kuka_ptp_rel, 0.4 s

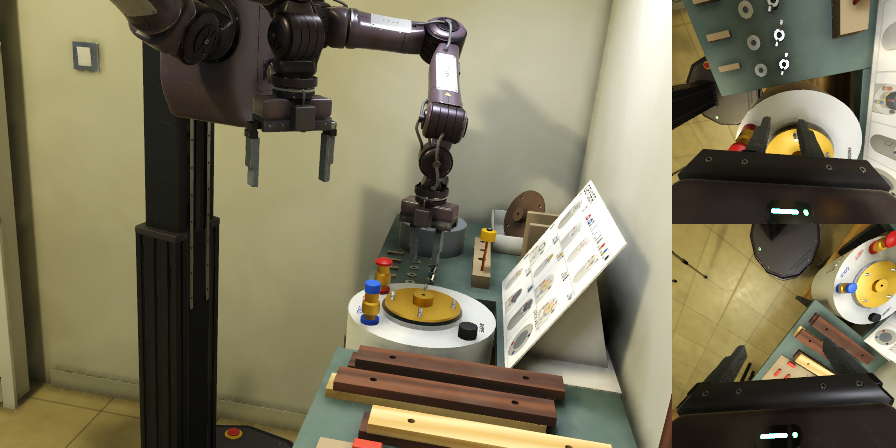R joints 161 66 -147 140 -80 23 -172, 323 -280 1158, 0 -1 -100, 58 82 -1, 110. L joints 88 32 -119 101 -61 -7 66, 424 132 916, 0 0 -100, 100 -3 0, 38. Torso joints 858. Base. Camera 833 -1193 1430, -40 86 -31, 90 44 6

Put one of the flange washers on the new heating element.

R: PTP_REL {A1 0.70, A2 -0.13, A3 0.47, A4 -0.17, A5 -0.59, A6 1.08, A7 -0.17}
L: PTP_REL {A1 0.14, A2 11.11, A3 -3.42, A4 8.34, A5 2.56, A6 -4.98, A7 10.83}
SET_torso({t1 -5.4})
